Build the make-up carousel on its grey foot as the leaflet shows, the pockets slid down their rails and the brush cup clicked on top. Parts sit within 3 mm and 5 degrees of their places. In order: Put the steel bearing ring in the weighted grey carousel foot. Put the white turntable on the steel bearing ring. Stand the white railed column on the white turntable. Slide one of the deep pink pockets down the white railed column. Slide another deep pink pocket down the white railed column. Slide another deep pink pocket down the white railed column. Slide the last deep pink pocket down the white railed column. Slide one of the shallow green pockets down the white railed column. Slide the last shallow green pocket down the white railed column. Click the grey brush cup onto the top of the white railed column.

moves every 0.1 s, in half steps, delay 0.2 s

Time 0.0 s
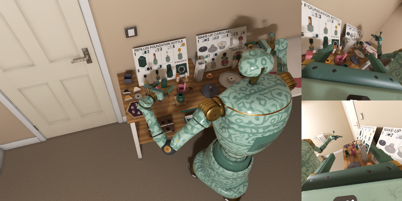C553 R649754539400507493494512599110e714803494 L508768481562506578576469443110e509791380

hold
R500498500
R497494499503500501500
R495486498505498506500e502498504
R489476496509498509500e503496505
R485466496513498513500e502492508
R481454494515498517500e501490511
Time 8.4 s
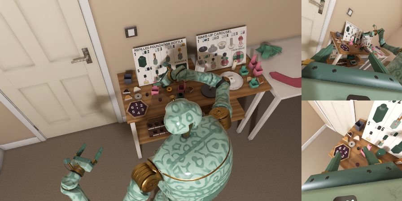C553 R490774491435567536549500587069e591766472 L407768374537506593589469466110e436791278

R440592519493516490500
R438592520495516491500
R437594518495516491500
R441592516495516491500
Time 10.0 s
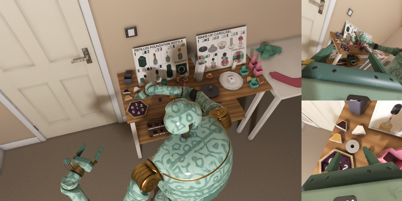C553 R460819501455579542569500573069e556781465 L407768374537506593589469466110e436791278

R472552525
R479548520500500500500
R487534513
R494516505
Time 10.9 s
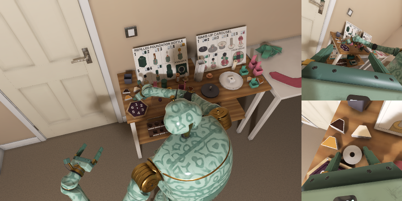C553 R454831507455579542569500573069e547783461 L407768374537506593589469466110e436791278

R500498500500500500460
R502498499500500500490
R502494499500500500490
R502474499500500500490
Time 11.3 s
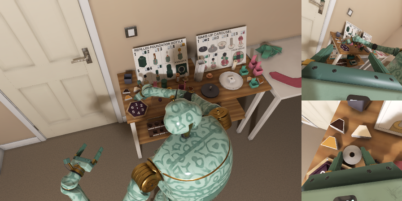C553 R454831507456579542569500573055e547783461 L406768374537506593589469466110e436791278

R505450502
R528430502
R553420503
R574418505
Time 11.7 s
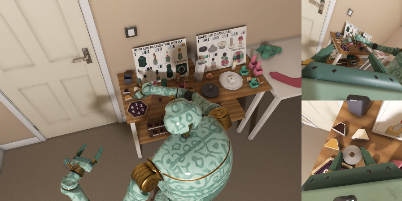C553 R458820507456579542569500573055e551780464 L406768374537506593589469466110e436791278

R582420508
R584424507
R584424507
R584426507
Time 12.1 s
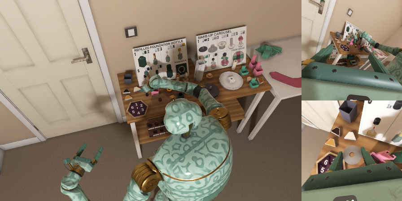C553 R473806508455579543569500573055e567775470 L407768374537506593589469466110e436791278

R587430508500502500500
R598452509500508500500
R607478509498516501500
R615494509497522499500
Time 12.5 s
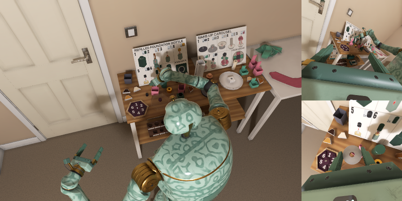C553 R491792510456578544570500571055e584769473 L406768374537506593589469466110e436791278

R617500510499524498500
R617500510499524498500
R617500510500524500500
R617500510500524500500
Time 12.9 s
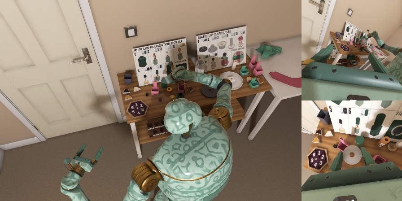C553 R518792512465579551582500557055e605764468 L407768374537506593589469466110e436791278

R617500510499524498500
R617500510499524498500
R616502509499524498500
R616508509500524500500
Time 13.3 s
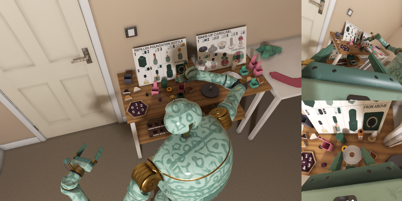C553 R540792514473579555590500544055e623755460 L407768374537506593589469466110e436791278

R614516508500524500500
R612528509499524498500
R609538508499524498500
R606546507500524500500
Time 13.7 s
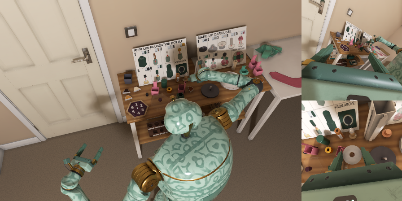C553 R566797516484579559597500526055e636742448 L407768374537506593589469466110e436791278

R604552506500524500500
R599554506500524500500
R592552505500522500500
R568548502500514500500
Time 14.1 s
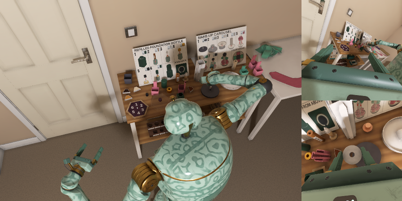C553 R585807517493579561599501510055e640734441 L407768374537506593589469466110e436791278

R538542501499508498500
R515524499
hold
hold
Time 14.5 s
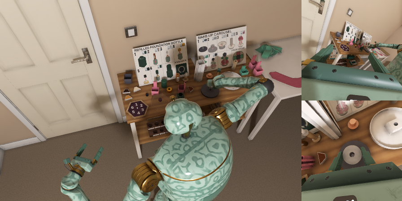C553 R595816518498580560600501503055e640734441 L407768374537506593589469466110e436791278

R499498498
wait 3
R497498499
hold
hold
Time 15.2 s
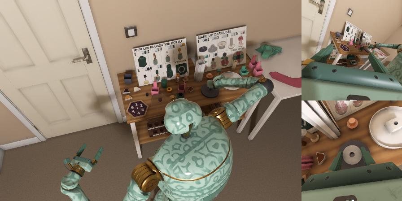C553 R595816518498580560600500503055e640734441 L407768374537506593589469466110e436791278

hold
R500506500502500499500
R499514498503500496500
R499514498
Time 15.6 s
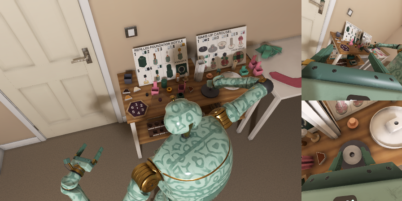C553 R595816518498579561600500503055e640734441 L407768374537506593589469466110e436791278

R501510497
R502510499
R500514500
R500520500
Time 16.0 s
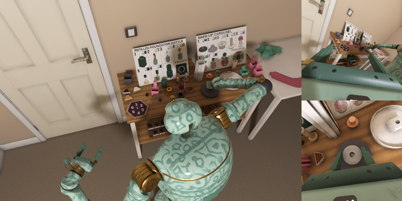C553 R595819517499579561600499503055e639736442 L407768374537506593589469466110e436791278

R502528499
R502530499
R500530500
R500524500
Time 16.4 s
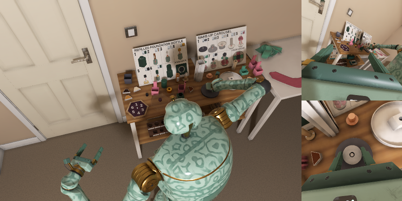C553 R595824517499579561600499503055e638739444 L407768374537506593589469466110e436791278

R502518499
hold
hold
hold
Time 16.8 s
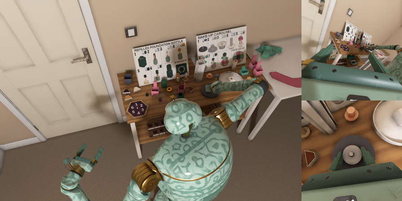C553 R594828518499579561600499503055e638741445 L407768374537506593589469466110e436791278

R500502500500500500521
R500496500
R497476495
R503450492502502499500
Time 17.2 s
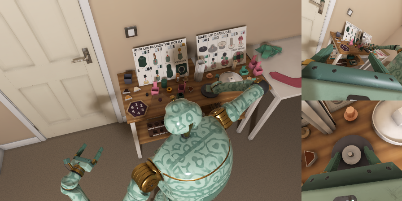C553 R595828517499579561600499503076e638741445 L407768374537506593589469466110e436791278

R516436496503514501500e512474478
R530436507504528500500e511482481
R539452519504536500500
R543468523504538498500
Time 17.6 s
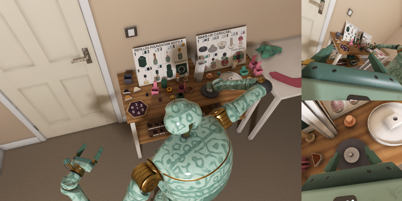C553 R598817517505578563600500493076e640736441 L407768374537506593589469466110e436791278

R543474528504540498500
R542476526505540497500
R542476526505540497500
R543476523506538499500
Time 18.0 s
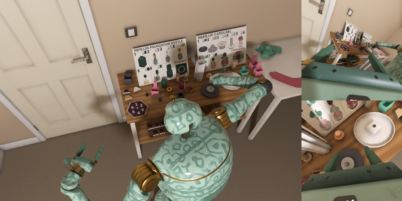C553 R607811523523576561594499465076e639737443 L407768374537506593589469466110e436791278

R543478523504538500500
R543482523504540498500
R541496524504540496500
R543508523504540496500
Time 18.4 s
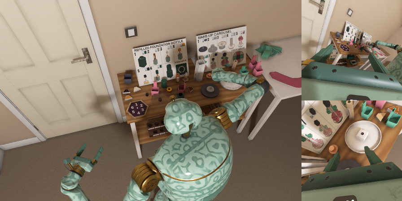C553 R616806528540574554580500440076e637741446 L407768374537506593589469466110e436791278

R545514522503540496500
R543516523503538496500
R541516524504538494500
R540516522504538494500
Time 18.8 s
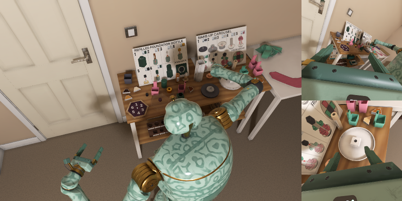C553 R625809533556572541559500419076e632749452 L407768374537506593589469466110e436791278

R542516521504538496500
R539516520504538496500
R530512516503530496500
R521510510501522497500
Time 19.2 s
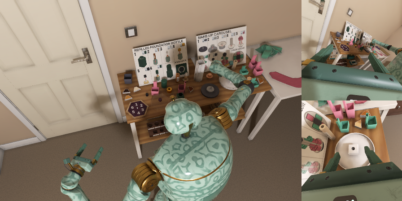C553 R634812538568569525534501406076e624758459 L407768374537506593589469466110e436791278

R512502505
R505500502
R500498500502500499500
hold
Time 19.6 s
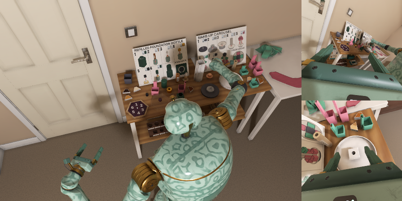C553 R637814539570569518525500403076e619761461 L407768374537506593589469466110e436791278

R500500500
R503502501500500500491
R510518502499500498500
R517536503
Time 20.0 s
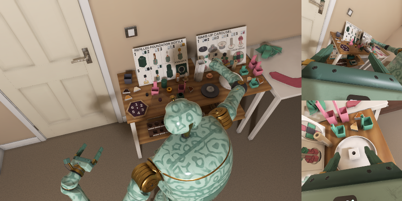C553 R637814539571568518524501403067e619761461 L407768374537506593589469466110e436791278

R527556504
R531566504
R527556504
R520538504
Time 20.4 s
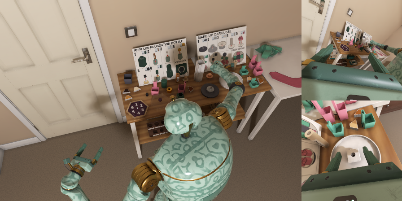C553 R642825540571568518524500403067e615766462 L407768374537506593589469466110e436791278

R510520502
hold
hold
hold
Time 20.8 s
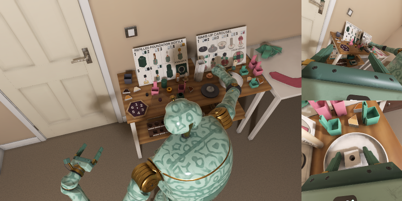C553 R644830541571568518524500403067e613769463 L407768374537506593589469466110e436791278

R500498500500500500460
R500498500500500500460
R500498500500500500460
R500500500500500500490
R500496500500500500490
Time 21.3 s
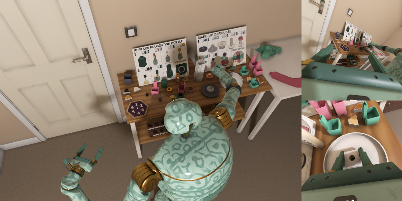C553 R644830541571568518524500403043e613769463 L407768374537506593589469466110e436791278

R499478498498498501490
R497456499500496500500
R488444495500486500500
R475444490500472500500
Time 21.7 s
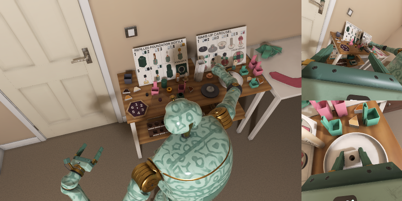C553 R644826541571568519526500403043e615766462 L407768374537506593589469466110e436791278

R467454488500466500500
R463468485500464500500
R463474485498464501500
R463476485498462501500
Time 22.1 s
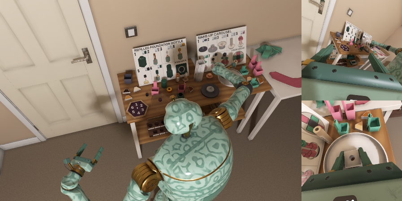C553 R636816538564567537550500413043e627756456 L407768374537506593589469466110e436791278

R461474486498462501500
R461474484500464500500
R461474486501464502500
R461476484501462502500
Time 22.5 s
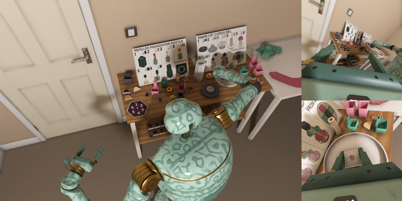C553 R629812535554568550569500427043e634747450 L407768374537506593589469466110e436791278

R461476484498462501500e521468471
R460478482498462501500e518472473
R458488483500464500500e516472474
R457500481500464500500
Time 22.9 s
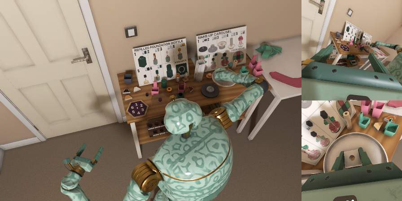C553 R621807532537568563586500449043e638739444 L407768374537506593589469466110e436791278

R454504480500462500500
R455506478500462500500
R455506478498462501500
R454508476498462501500
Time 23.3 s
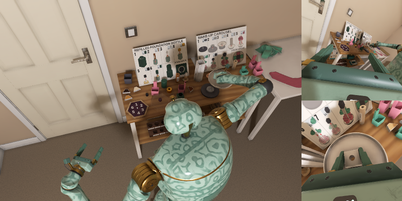C553 R611808528519568571597500474043e640734440 L407768374537506593589469466110e436791278

R453506477501464502500
R453506477501464502500
R455508478500464500500
R460510478500466500500
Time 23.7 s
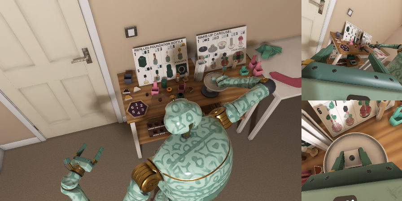C553 R601809523499568573600500501043e641731438 L407768374537506593589469466110e436791278

R471518483498476501500
R481524489498484501500
R491518496
hold
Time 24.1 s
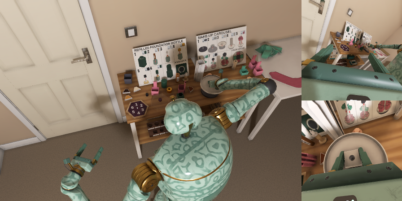C553 R594813520485568571598500520043e641731438 L407768374537506593589469466110e436791278

hold
hold
hold
R502498499
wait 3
R496502502502500499500
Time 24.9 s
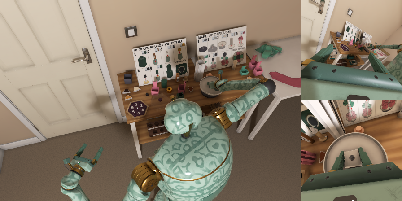C553 R594814520485568571598500520043e641732438 L407768374537506593589469466110e436791278

R494506505
R495508503
R497508499
R499508498
R502510499
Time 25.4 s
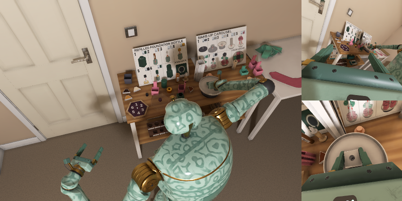C553 R593816520485568572598500520043e641734440 L407768374537506593589469466110e436791278

R502514499
R500518500
R500520500
R501518497
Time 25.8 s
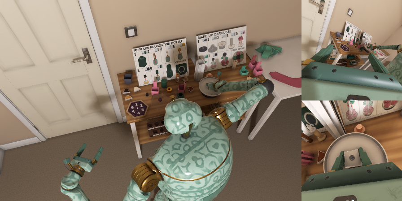C553 R593819520485568572598500520043e640736441 L407768374537506593589469466110e436791278

R501516497
R500512500
R500508500
hold
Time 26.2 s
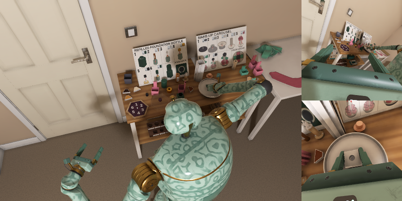C553 R593823520485568572598500520043e640738442 L407768374537506593589469466110e436791278

R501500497
hold
R502500499500500500520
hold
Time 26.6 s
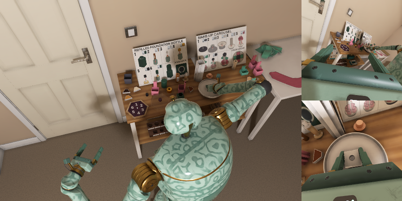C553 R593823520485568572598500520043e640738442 L407768374537506593589469466110e436791278

R502494499
R501476493
R500454487
R495430494e510462475
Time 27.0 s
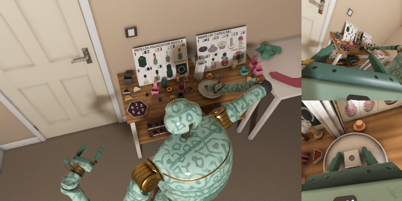C553 R594820520485568572598500520063e640737441 L407768374537506593589469466110e436791278

R487414509500498500500e506458477
R477408530498496501500e497462490
R471412544498494501500
R464416554500494500500
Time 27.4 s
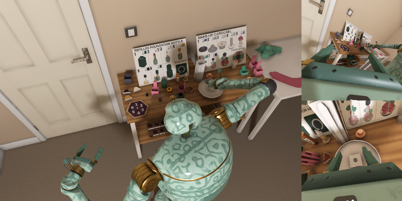C553 R590802523484568572598500522063e641729437 L407768374537506593589469466110e436791278

R460422558500494500500
R454436568
R454452573498496501500
R460470563498496501500
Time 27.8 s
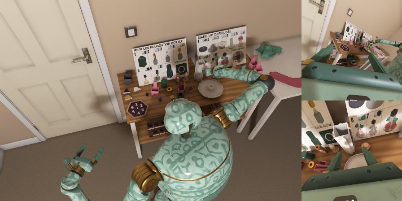C553 R583789534482568571597499525063e637729443 L407768374537506593589469466110e436791278

R471482544
R485490523
hold
R500498500
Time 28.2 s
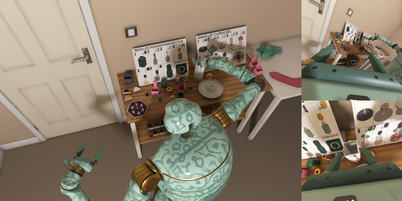C553 R577784544480569570596500527063e634743450 L407768374537506593589469466110e436791278

hold
hold
R500500500
R498508505500498500525
R495524512
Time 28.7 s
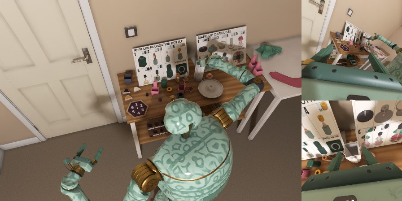C553 R576784545481568570596500527063e634743450 L407768374537506593589469466110e436791278

R495544521
R494558528
R491556527501500502500
R492542520
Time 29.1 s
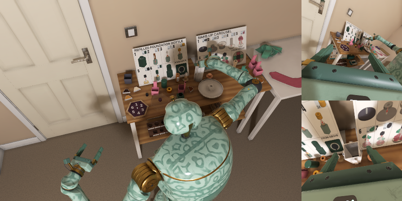C553 R575791548480568570596500528088e631751453 L407768374537506593589469466110e436791278

R497524513
R500510504e494504505
hold
hold
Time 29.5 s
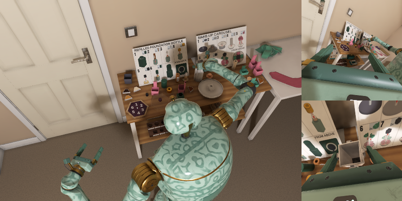C553 R574799552479568570596500528088e628757455 L407768374537506593589469466110e436791278

hold
R500500500500500500460
R500500500500500500460
R500498500500500500460
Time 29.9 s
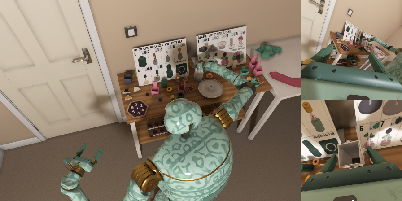C553 R574799552480568570596500528074e628757455 L407768374537506593589469466110e436791278

R500498500500500500490
R501486497500500500490
R501466497500500500490
R505438493
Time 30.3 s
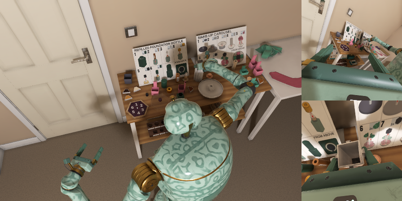C553 R574798552480568570596500528064e628757455 L407768374537506593589469466110e436791278

R512416483500502500500
R524414463500504500500
R536434439500506500500
R547460420500506500500e542362432
